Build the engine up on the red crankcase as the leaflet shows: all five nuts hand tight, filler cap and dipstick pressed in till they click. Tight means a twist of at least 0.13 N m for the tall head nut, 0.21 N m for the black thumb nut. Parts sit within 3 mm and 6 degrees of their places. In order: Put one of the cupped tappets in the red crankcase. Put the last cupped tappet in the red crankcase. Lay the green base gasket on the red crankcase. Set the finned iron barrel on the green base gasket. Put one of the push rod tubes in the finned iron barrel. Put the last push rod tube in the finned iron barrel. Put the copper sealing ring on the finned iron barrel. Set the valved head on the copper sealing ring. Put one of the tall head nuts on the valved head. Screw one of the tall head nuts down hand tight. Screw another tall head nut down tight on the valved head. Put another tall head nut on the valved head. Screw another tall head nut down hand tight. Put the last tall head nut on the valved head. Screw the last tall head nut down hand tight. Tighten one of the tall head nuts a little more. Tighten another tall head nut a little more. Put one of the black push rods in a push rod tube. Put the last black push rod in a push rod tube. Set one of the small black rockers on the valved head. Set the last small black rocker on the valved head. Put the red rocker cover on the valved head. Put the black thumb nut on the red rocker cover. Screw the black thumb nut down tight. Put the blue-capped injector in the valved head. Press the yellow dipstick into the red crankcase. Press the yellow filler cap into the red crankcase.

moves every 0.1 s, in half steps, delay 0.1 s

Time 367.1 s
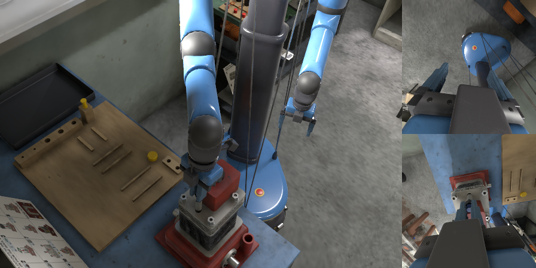C551 R511731389494599492426501568013e510682473 L599791495500600500406500535094e624708567

R499504502
R500506500
R499510502
R499510502
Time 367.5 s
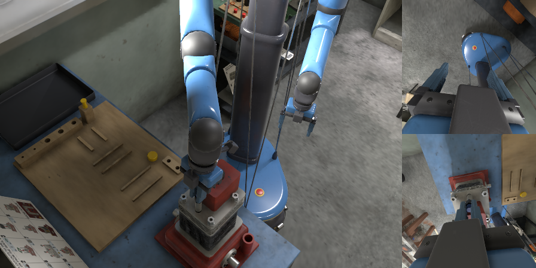C551 R511733389493600493426500568013e510681472 L599791495500600500406500535094e624708567

hold
hold
hold
R499522502
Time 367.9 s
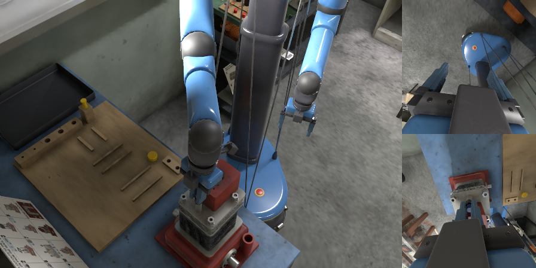C551 R511734389493600493426500568013e510682473 L599791495500600500406500535094e624708567

R499544502
R499542502
R499528502
R499514502
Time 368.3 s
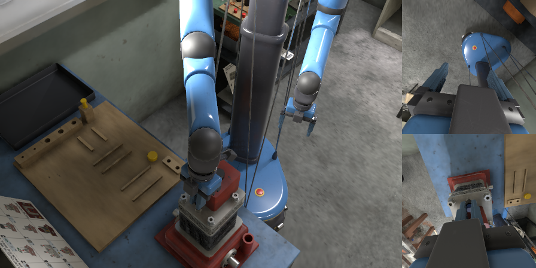C551 R511742389494600493426500568013e510682473 L599791495500600500406500535094e624708567

hold
hold
R499502502499500502511
hold
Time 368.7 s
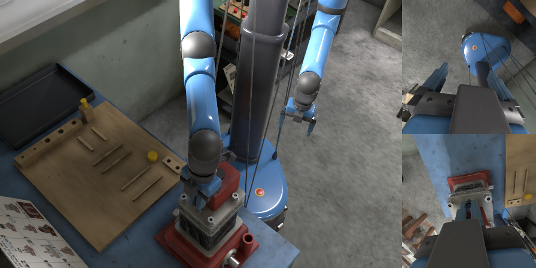C551 R511743389493599492426500568013e510682473 L599791495500600500406500535094e624708567

hold
hold
hold
hold
